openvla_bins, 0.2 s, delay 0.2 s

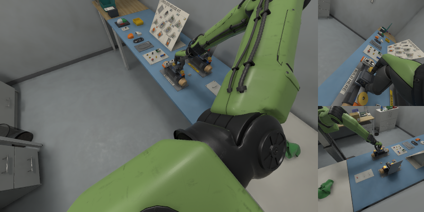R 134 -275 733, -1 48 88, -53 -75 40, 16, tips 14 26 124, 15 68 125, 7 45 63, -10 42 56. Base. Camera 653, 0 -48 -88

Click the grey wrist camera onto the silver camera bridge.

128 129 130 128 128 128 1 128 128 128 128 128 128 128 128 128 128 128 128 128 128 128
